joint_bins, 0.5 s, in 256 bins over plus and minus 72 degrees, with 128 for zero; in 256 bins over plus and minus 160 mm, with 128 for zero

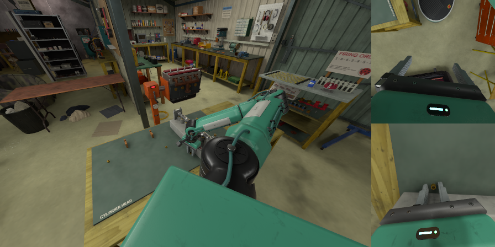R joints 89 110 -122 122 -109 61 -57, 268 -559 28, 1 0 -100, 96 -28 1, 27. L joints 159 55 -115 110 -43 109 -91, 378 296 575, -1 0 -100, -57 82 1, 110. Torso joints 727. Base. Head -66 38. Camera 88 -80 670, 32 -71 -62, -91 -41 0

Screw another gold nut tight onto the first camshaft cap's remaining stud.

128 128 128 128 128 128 128 0 128 128 128 128 128 128 128 255 128 128 128 128 128 128
